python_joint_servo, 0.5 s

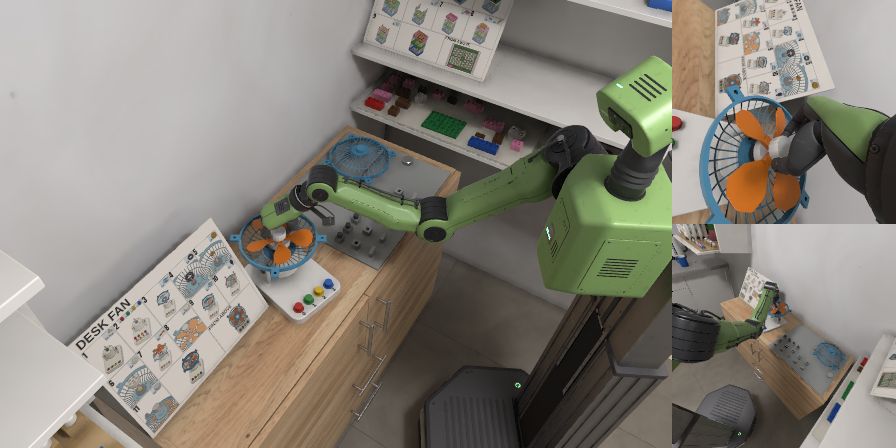R joints 44 1 72 -75 -27, 712 -186 986, 12 -29 -95, 94 35 1, 20, tips 14 21 124, 16 69 125, 6 43 65, -10 41 58. Torso joints 756. Base. Camera 508 720 2041, 4 -67 -74, -100 -7 1
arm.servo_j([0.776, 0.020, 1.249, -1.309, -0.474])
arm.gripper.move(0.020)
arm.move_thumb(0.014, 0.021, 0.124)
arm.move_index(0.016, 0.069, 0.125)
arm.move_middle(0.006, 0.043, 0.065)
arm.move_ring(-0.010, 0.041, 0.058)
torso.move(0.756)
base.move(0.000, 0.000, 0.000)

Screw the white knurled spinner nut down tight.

arm.servo_j([0.817, 0.038, 1.186, -1.342, -0.192])
arm.gripper.move(0.005)
arm.move_thumb(0.018, 0.046, 0.117)
arm.move_index(0.019, 0.047, 0.118)
arm.move_middle(0.006, 0.044, 0.063)
arm.move_ring(-0.010, 0.042, 0.056)
